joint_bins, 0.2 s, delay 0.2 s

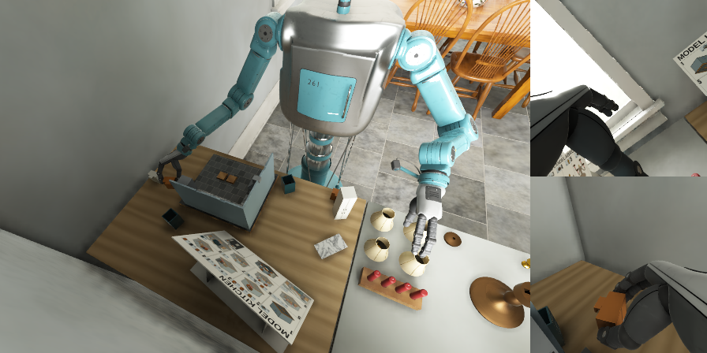R joints 14 24 10 78 0 -40 84, 564 -501 107, 67 20 -71, 30 -95 1, 43, tips 15 16 124, 24 74 125, 6 74 125. L joints 16 47 -7 119 16 -57 37, 546 359 303, 52 5 -85, -85 -8 -52, 96, tips 15 12 123, 21 -106 124, 4 -106 125. Torso joints 390. Base. Camera 885 132 917, -50 -27 -82, -40 91 -6

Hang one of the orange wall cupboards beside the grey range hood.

112 171 96 135 199 161 94 75 128 128 128 128 128 128 128 128 128 128 128 128 128 128 128 128 255 128 128 128 128 128 128 128 128 128 128 128 128 128
